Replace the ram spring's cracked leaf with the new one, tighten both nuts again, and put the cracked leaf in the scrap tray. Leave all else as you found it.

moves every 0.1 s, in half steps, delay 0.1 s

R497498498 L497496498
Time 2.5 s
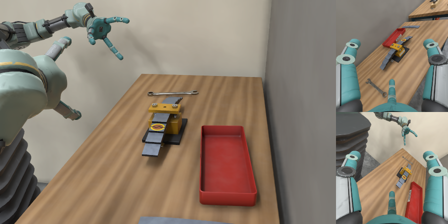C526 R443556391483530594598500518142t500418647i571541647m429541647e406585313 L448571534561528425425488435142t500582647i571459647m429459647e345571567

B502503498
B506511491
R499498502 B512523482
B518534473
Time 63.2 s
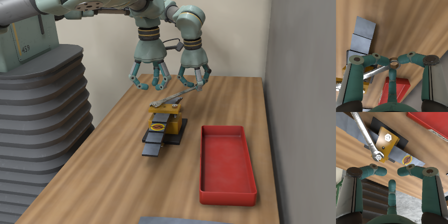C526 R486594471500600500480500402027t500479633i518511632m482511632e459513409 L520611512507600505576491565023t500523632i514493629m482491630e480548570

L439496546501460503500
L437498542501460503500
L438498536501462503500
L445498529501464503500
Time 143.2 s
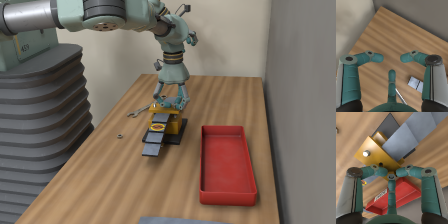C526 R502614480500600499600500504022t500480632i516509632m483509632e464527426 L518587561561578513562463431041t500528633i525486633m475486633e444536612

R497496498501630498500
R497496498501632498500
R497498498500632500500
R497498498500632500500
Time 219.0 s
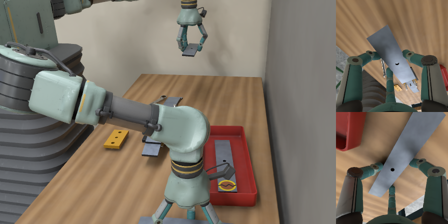C526 R507633372501600502483503401075t500468647i543526646m452528646e441547368 L518587557501600500598499480049t500534648i527480645m478480644e461533599

Rm508495500
hold
Ri494496500m508495500
R496510499t500507498i491494500m511493500
Rt500515495i481488497m521487498
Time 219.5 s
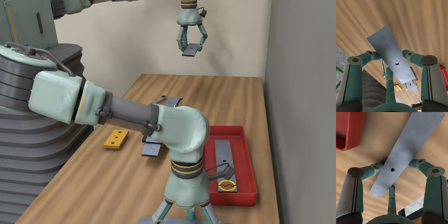C526 R507633372501600502484503401073t500469647i542525646m454527646e441547368 L518587557501600500598499480049t500534648i527480645m478480644e461533599

Rt500523490i470482491m531481493
R494510498t500526488i470480490m532480491
R495510497t500530486i477479490m527479491
R496508495t500528488i488478494m517478494
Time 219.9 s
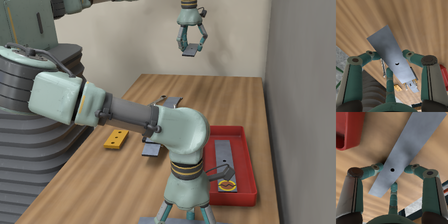C526 R507633372501600503484503401052t500470646i524524644m472525644e441548368 L518587557501600500598499480049t500534648i527480645m478480644e461534599

R494506494i492476494m507477496
R495506492t500529488i493475494m505477496
R495506492t500529488i484481492m515482493
R494504494
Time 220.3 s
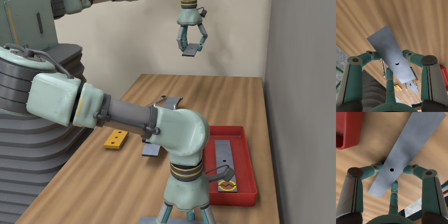C526 R507633371501600504484504401049t500468647i524523644m475523644e440548367 L518587557501600500598499480049t500534648i527480645m478480644e461534599

R494500494
R495496497i488480492m513482493
R497490498
R496484499m511481494
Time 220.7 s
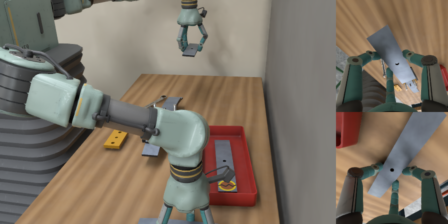C526 R507633371501600504484504401046t500469647i520523643m478523643e440548367 L518587557501600500598499480049t500534648i527480645m478480644e461534599

R497476501
R497466501t500530487i490479493m510481494
R497460501
R496452499i488482493m512483494
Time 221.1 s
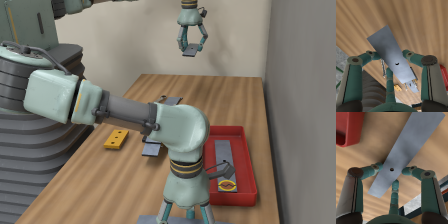C526 R507630370501600504484504401046t500468647i519523643m479523643e440546366 L518587557501600500598499480049t500534648i527480645m478480644e460533599

R496452499
R497462501
hold
hold
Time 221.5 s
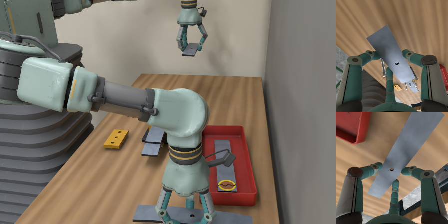C526 R507624370501600504484504401045t500468647i518523643m480523643e439541365 L518586557501600500598499480049t500534648i527480645m478480644e460533599

hold
R496484499i490481493m509482494 L496486499
R496474499 L496476499
R496458499 L494462501
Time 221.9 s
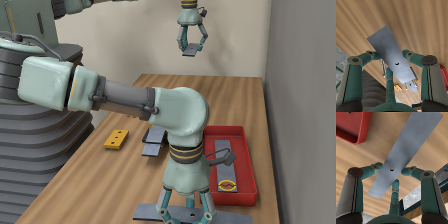C526 R507623371501600504484504401044t500468647i517522643m480523643e439541365 L518586557501600500598499480049t500534648i527480645m478480644e460533599

R496446499 L495458504
R495434504 L494464517
R497428508500496500500 L488478533
R495432523500490500500 L484500554
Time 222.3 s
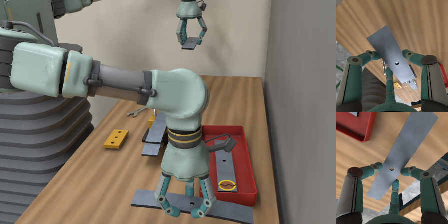C526 R507614371501600504484504401044t500468647i517522643m481523643e438536363 L518580559501600500598499480049t500534648i527480645m478480644e460530599

R493440541500482500500 L480516568
R489458564500472500500 L478524570502500501500
R487476582500464500500 L480522563
R486490594502458501500 L484516550
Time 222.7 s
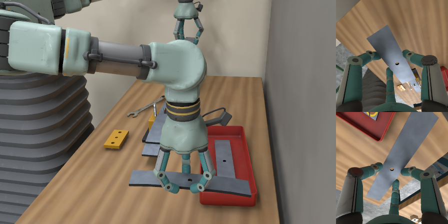C526 R506605378501600504496504400044t500468647i517522643m481523643e437530363 L515583570501600500598499480049t500534648i527480645m478480644e454532605

R487494597502456501500 L487512539
R487494597502454501500 L491506525
R486494598500454500500 L492502516
R486494598503454499500
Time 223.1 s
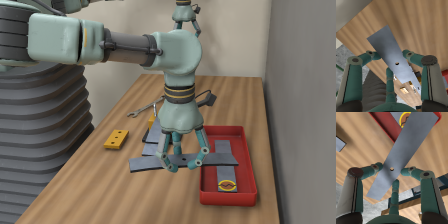C526 R504605396499600504523504403044t500468647i517522643m481523643e440528367 L513586577500600500598500480049t500534648i527480645m478480644e450533608

R486494598503456499500 L494496501
R487494597503456499500
R486496598502456501500
R486494598502454501500
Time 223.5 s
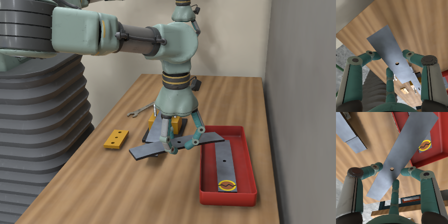C526 R502605414498600504549505413044t500468647i517522643m481523643e445527373 L513587577500600500598500480049t500534648i527480645m478480644e449533609

R484494597503454499500
R484494597503454499500
R485494596503456499500
R486494598504456501500
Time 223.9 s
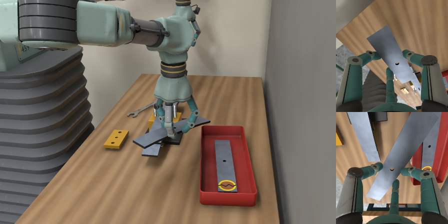C526 R500605431496600504572505430044t500468647i517522643m481523643e451526381 L513587577500600500598500480049t500534648i527480645m478480644e449533609

R487494597504456501500
R487494597504454501500
R487496597503454499500
R484494597503454499500
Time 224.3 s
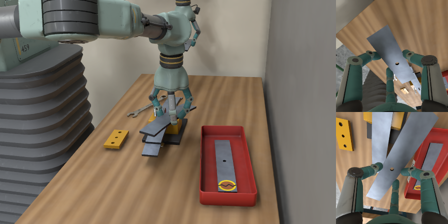C526 R498605449494600505588507453044t500468647i517522643m481523643e457526392 L513587577500600500598500480049t500534648i527480645m478480644e449533609

R485494596503456499500
R487494589504460501500
R488494581504464501500
R488494569503468499500
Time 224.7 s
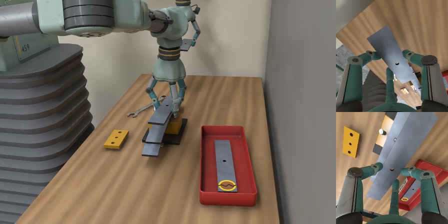C526 R496605466493600504597508478044t500468647i517522643m481523643e461526406 L513587578500600500598500480049t500534648i527480645m478480644e449533609

R491494558503472499500
R491494547503478499500 Lm503521496
R491494535503482499500
R492492523503488499500
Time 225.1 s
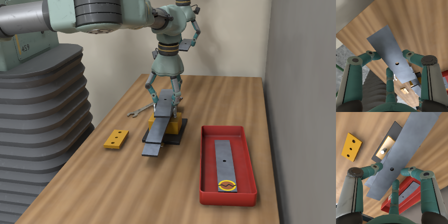C526 R495605477492600504600508495044t500468647i517522643m481523643e463527415 L513587577500600500598500480049t500534648i527480645m478480645e449533609

R495492511
R497492505500498500500
hold
hold
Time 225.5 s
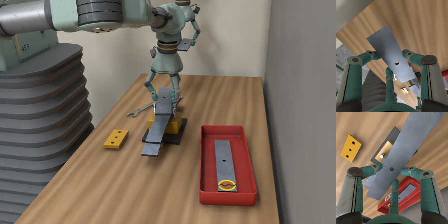C526 R495605479492600505600508499044t500468647i517522643m481523643e464527418 L513587577500600500598500480049t500534648i527480645m478480645e449533609

hold
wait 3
R496494495
hold
hold
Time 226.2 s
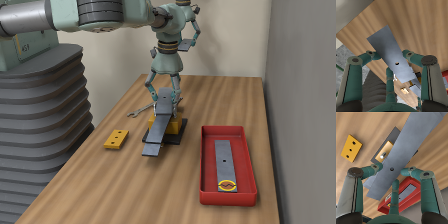C526 R495605479492600504600508499044t500468647i517522643m481523643e464527418 L513587577500600500598500480049t500534648i527480645m478480645e449533609

hold
R497496498504500498500
R495498497507500497500
R495504497510502495500
R495510497512502496500 Li498517497m503522494
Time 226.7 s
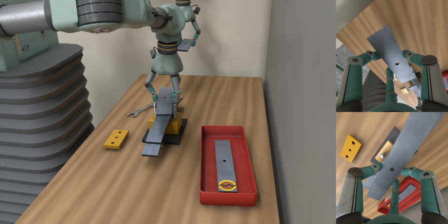C526 R495605479493600506600507499044t500468647i517522643m481523643e464527417 L513587578500600500598500480049t500534648i527480645m478480645e449533609

R495520497509502497500
R497526498
R496524499
R496514499
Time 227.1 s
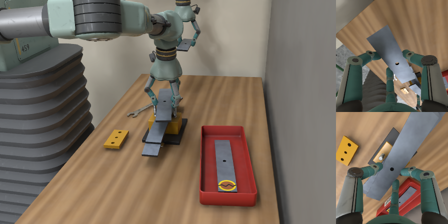C526 R495609479495599511600505498044t500468647i517522643m481523643e463531413 L513587577500600500598500480049t500534648i527480645m478480645e449533609

R496504499
hold
hold
hold
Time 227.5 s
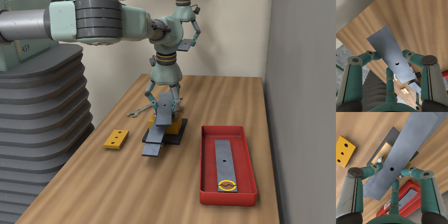C526 R495612479495599511600505498044t500468647i517522643m481523643e463533413 L513587578500600500598500480049t500534648i527480645m478480645e449533609

hold
R497496498501500498500
R497500498
R496504495501502498500
R498504496
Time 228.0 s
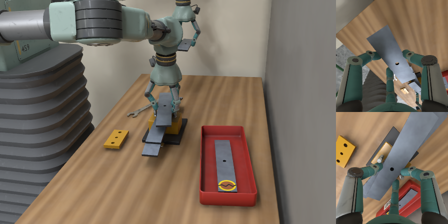C526 R495612479496599511600505498044t500468647i517522643m481523643e463533413 L513587577500600500598500480049t500534648i527480645m478480645e449533609

R497504498
R497504498
R497504498
R497504498
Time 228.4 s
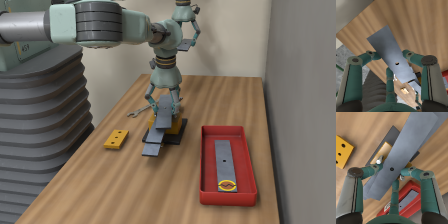C526 R495614479496599512600504497044t500468647i517522643m481523643e463534413 L513587577500600500598500480049t500534648i527480645m478480645e449533609

R497502498
R497502498
R497504498
R497504498
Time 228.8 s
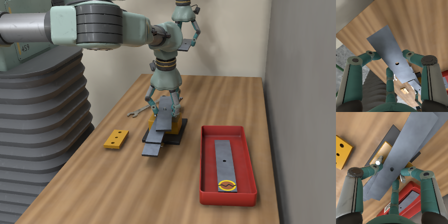C526 R495616479496599512600504497044t500468647i517522643m481523643e464535413 L513587577500600500598500480049t500534648i527480645m478480645e449533609

R497504498
R497502498
R497500498
R497494498
hold
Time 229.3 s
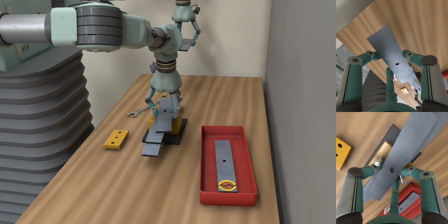C526 R495617479496599512600504497044t500468647i517522643m481523643e464536413 L513587577500600500598500480049t500534648i527480645m478480645e449533609

hold
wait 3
R496496499t500529487i490485493m511485494
R496494499t500519492i497488497m504489497
Rt500498498i511497502m490497502
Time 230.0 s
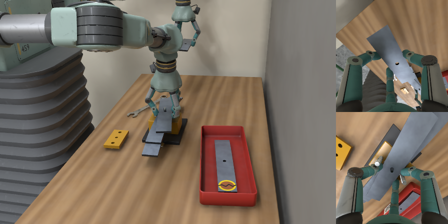C526 R495617479496599512600504497044t500468647i517522643m481523643e464536413 L513587577500600500598500480049t500534648i527480645m478480645e449533609

Rt500483500i524504505m479503504
R497496498t500481500i527506504m477504503
Rt500484500i525506502m478504501
Rt500494500i512502500m490501500
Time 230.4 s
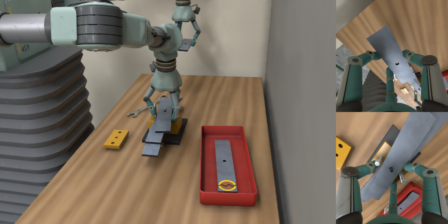C526 R495616479496599512600504497071t500455647i535524647m464525647e464536413 L513587577500600500598500480049t500534648i527480645m478480645e449533609

Rt500499500i503499500m497499500
Rt500501500i498499500m502499500
R497494498t500501500i497499500
R497476498t500501500 L495496490
R497454498 L493498478
